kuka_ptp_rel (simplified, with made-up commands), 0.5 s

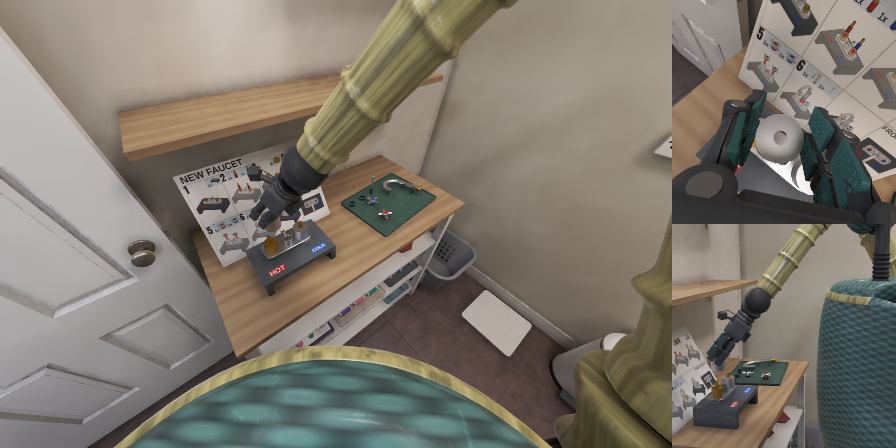R joints 150 2 44 126 -125 -4 -87, 553 207 217, 28 56 -78, 90 -44 1, 47. Torso joints 586. Base. Head 3 46. Camera 130 3 616, 70 4 -72, 5 -100 0

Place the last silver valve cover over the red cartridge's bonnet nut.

PTP_REL {A1 -5.11, A2 1.62, A3 3.05, A4 0.61, A5 -3.04, A6 -4.04, A7 -1.51}
GRIP(40.7)
